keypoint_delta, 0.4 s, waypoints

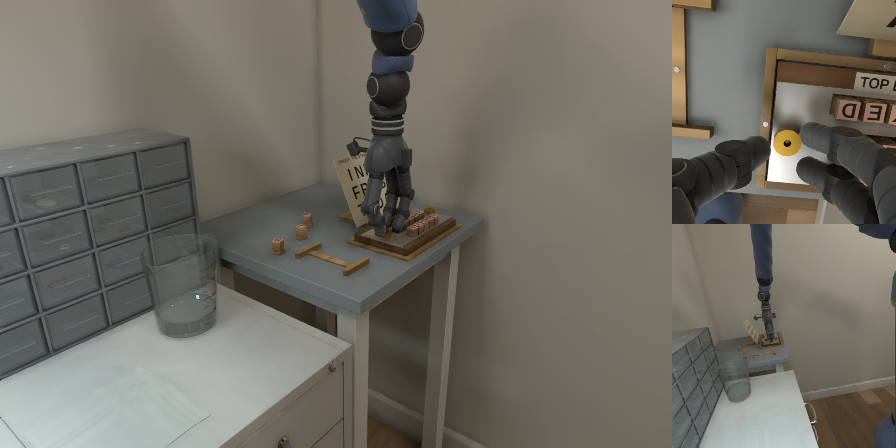R 96 350 910, 1 100 1, 59 -1 81, 21, tips 0 -22 176, 15 22 178, -15 21 178. Base. Camera 409, 0 36 93, 100 1 0

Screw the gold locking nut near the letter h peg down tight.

R502502500532499492469499507t500500500i500499500m500500500 B500500500
